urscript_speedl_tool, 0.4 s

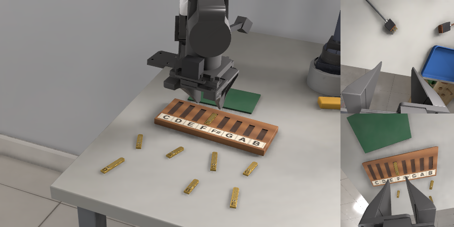R 82 421 741, 0 100 0, 89 0 -46, 40. L 440 375 433, 1 100 4, 93 1 -37, 75. Camera 481, 2 52 85, 100 -3 0

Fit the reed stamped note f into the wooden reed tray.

speedl(in_tool([0.001, 0.000, -0.052, 0.00, 0.00, 0.00]), a=5) # right
rq_move(119) # right
speedl(in_tool([0.000, 0.000, 0.000, 0.00, 0.00, 0.00]), a=5) # left
rq_move(0) # left
